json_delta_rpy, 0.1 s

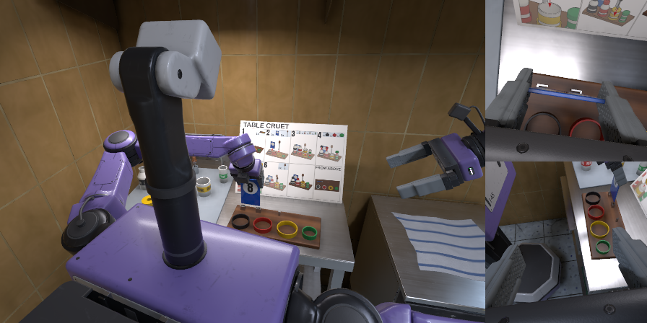R 378 -322 341, -7 84 -53, 98 15 11, 94. L 526 77 142, 50 5 -86, 11 -99 0, 69. Base. Camera -185 -207 648, 80 35 -48, 38 -92 -3

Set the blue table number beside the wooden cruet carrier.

{"left": {"position": {"x": 0.1, "y": 0.0, "z": -2.3}, "grip": 0.63}}
